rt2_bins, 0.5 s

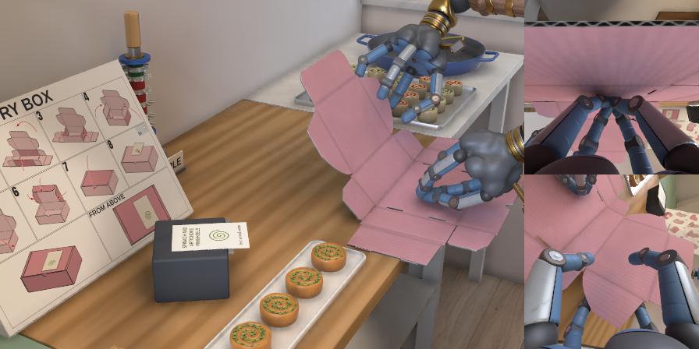R 657 -163 123, 24 71 -66, 94 0 34, 90, tips 0 -55 179, 55 0 179, 0 55 179, -54 0 179. L 503 -16 21, 76 1 -65, -47 70 -54, 0, tips 0 5 178, 9 -4 178, -2 -10 179, -12 -1 181. Base. Camera 158 1192 647, 45 -78 -43, -87 -50 -1

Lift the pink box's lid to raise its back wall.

0 87 125 144 91 84 177 140 128 128 128 128 128 128 128 128 128 128 128 128 128 128 128 128 128 128 255 128 128 128 128 128 128 128 128 128 128 128 128 128 128 128
